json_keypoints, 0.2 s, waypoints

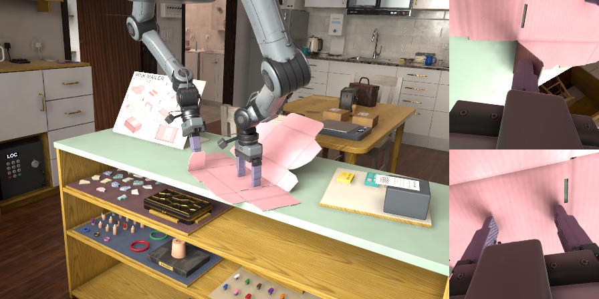R 267 -32 16, 8 0 -100, -2 -100 0, 85. L 160 143 57, -1 -44 -90, -2 -90 44, 0. Base. Camera -425 -1088 509, 47 83 -30, 88 -48 4
{"right": {"points": [258.0, -32.0, 135.2, 268.3, 20.2, 15.6, 266.4, -84.6, 15.6]}, "left": {"points": [161.0, 195.1, 165.0, 159.9, 133.6, 61.5, 160.3, 151.6, 52.7]}, "base": [0.0, 0.0, 0.000]}

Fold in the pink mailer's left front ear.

{"right": {"points": [256.1, -31.7, 123.6, 267.7, 21.3, 4.4, 265.7, -83.6, 3.7]}, "left": {"points": [160.1, 166.7, 157.0, 159.0, 105.0, 53.6, 159.4, 123.0, 44.8]}}
